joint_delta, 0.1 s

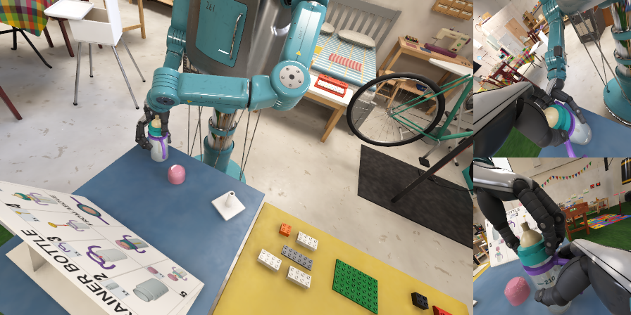R joints 7 6 -41 76 -8 -7 86, 427 65 69, 19 86 -48, 98 -20 4, 51, tips 16 11 124, 22 76 125, 5 77 125. L joints 54 28 -71 82 89 -64 -61, 421 67 139, 0 0 -100, 20 98 0, 50, tips 16 -15 124, 21 -79 125, 3 -79 125. Torso joints 441. Base. Camera 742 554 613, -62 -35 -71, -64 75 19

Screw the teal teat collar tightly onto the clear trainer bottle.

R499498502491496506496485t494537491i498477494m500485496 L551407481342575333207485t502465490i499524495m501515497
